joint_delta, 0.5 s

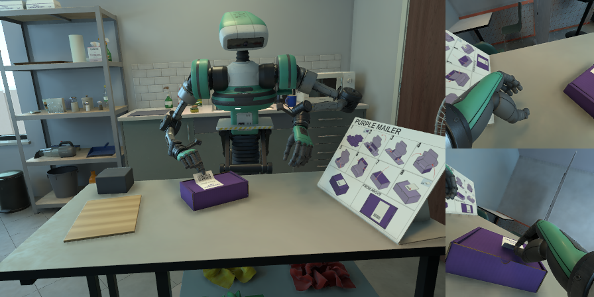R joints -14 37 -7 113 107 -16 -63, 459 -162 90, 51 52 -68, 68 25 69, 0, tips 15 41 124, 17 52 125, 6 44 65, -10 42 58, -21 41 53. L joints 24 66 -40 132 32 -61 86, 434 165 123, 7 -42 -90, -96 -28 5, 46, tips 15 -17 124, 21 -78 126, 4 -77 125, -12 -78 121, -27 -79 109. Torso joints 284. Base. Camera 1497 9 456, -96 -8 -25, -7 100 -5

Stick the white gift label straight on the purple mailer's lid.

R677722319506258512959500t500499500i500501500m500500500r500500500l500500500 L500500500501501500500500t500500500i500500500m500500500r500500500l500500500 B500500500
